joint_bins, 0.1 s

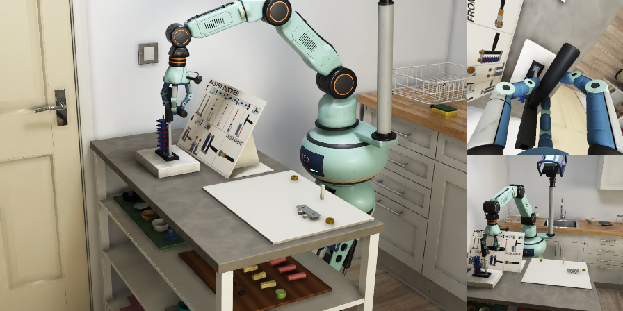R joints 9 33 70 1 69 -7, 595 -98 1102, 5 -1 -100, 100 -3 5, 38, tips 0 -17 146, 30 17 146, -25 15 147. Torso joints 308. Base. Camera 1498 1942 1717, -46 -82 -33, -88 48 1

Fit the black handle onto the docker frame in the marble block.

128 128 129 128 127 128 41 128 128 128 128 128 128 128 128 128 128 128 128 128
